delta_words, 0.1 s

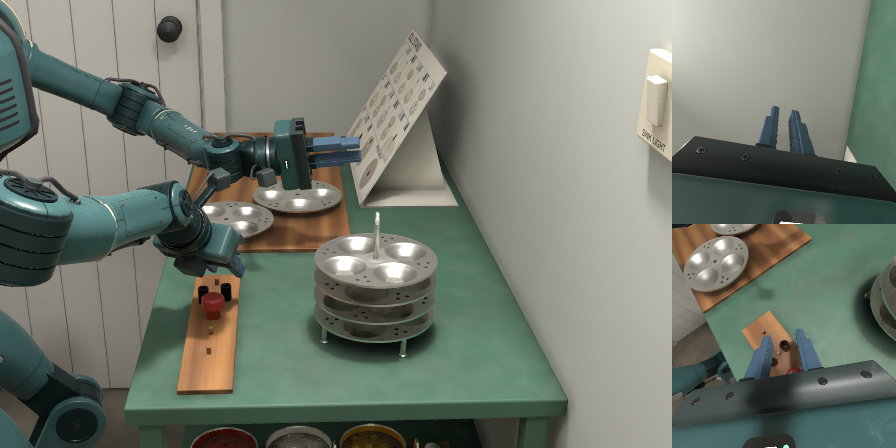R -154 560 1137, 28 71 65, 92 -1 -39, 32. L 34 439 1318, 99 -12 -4, 13 95 29, 16. Base. Camera 628, 1 40 92, 100 -2 0

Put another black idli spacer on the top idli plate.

R down 1 L right 0 open 1 B500500500
